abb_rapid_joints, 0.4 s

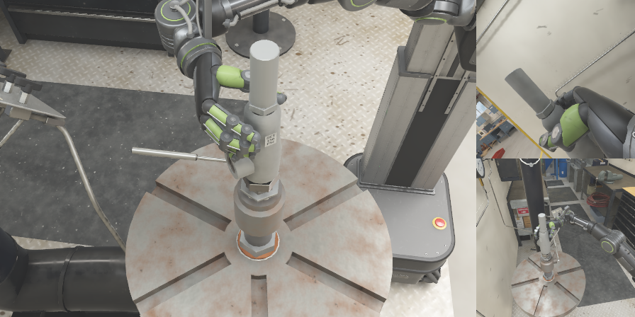R joints 140 40 -47 41 -87 94 171, 518 -449 385, 30 95 -10, 95 -30 0, 62, tips 16 11 114, 25 89 113, 7 89 115, -11 89 111, -28 94 93. Torso joints 793. Camera 911 -417 868, -56 -9 -83, -14 99 -2
MoveAbsJ [140.2,39.8,-47.1,41.3,-87.5,93.6,171.2], vmax, fine, tool0;
g_MoveTo 61.9;
Set_thumb [16.0,11.0,113.5];
Set_index [25.0,89.1,112.6];
Set_middle [6.7,89.0,114.7];
Set_ring [-11.3,89.2,111.3];
Set_little [-28.4,93.6,93.0];
Set_torso [792.8];

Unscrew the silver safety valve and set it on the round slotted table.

MoveAbsJ [153.4,26.6,-54.7,69.9,-84.3,81.1,161.0], vmax, fine, tool0;
g_MoveTo 61.5;
Set_thumb [16.1,11.2,113.7];
Set_index [25.0,88.5,112.4];
Set_middle [6.6,88.6,114.7];
Set_ring [-11.3,89.5,111.3];
Set_little [-28.7,88.7,95.5];
